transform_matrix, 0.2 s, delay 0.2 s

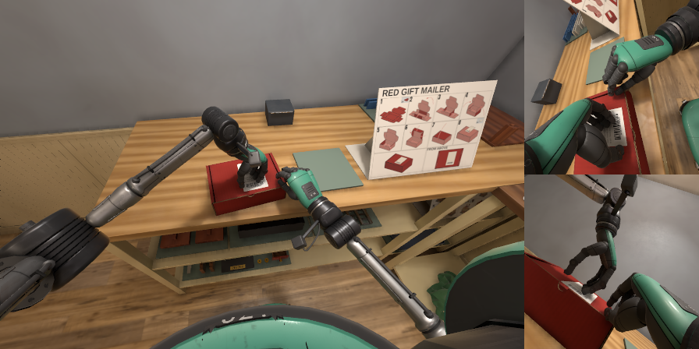R 447 -123 84, 75 32 -58, 53 24 81, 0, tips 15 40 123, 16 58 125, 6 44 74, -10 40 66, -22 39 59. L 452 -33 90, -11 21 -97, -49 84 24, 41, tips 15 -19 124, 21 -75 125, 4 -75 125, -13 -75 122, -28 -77 109. Base. Head -9 47. Camera 90 -12 531, 65 -10 -75, -15 -99 0
right matrix: -0.398 0.534 0.746 0.447 0.917 0.239 0.319 -0.123 -0.008 0.811 -0.585 0.084; gripper: 0.000; thumb: 0.015 0.040 0.123; index: 0.016 0.058 0.125; middle: 0.006 0.044 0.074; ring: -0.010 0.040 0.066; little: -0.022 0.039 0.059
left matrix: -0.868 -0.486 -0.107 0.452 -0.497 0.842 0.211 -0.033 -0.013 0.236 -0.972 0.090; gripper: 0.041; thumb: 0.015 -0.019 0.124; index: 0.021 -0.075 0.125; middle: 0.004 -0.075 0.125; ring: -0.013 -0.075 0.122; little: -0.028 -0.077 0.109
base: 0.000 0.000 0.000
head: -0.151 0.821

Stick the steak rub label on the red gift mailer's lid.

right matrix: -0.397 0.538 0.743 0.448 0.918 0.239 0.317 -0.123 -0.007 0.808 -0.589 0.077; gripper: 0.013; thumb: 0.016 0.023 0.127; little: -0.021 0.039 0.059
left matrix: -0.870 -0.479 -0.119 0.480 -0.494 0.840 0.223 -0.049 -0.007 0.253 -0.967 0.087; gripper: 0.042; thumb: 0.015 -0.020 0.124; index: 0.023 -0.078 0.126; little: -0.028 -0.076 0.109
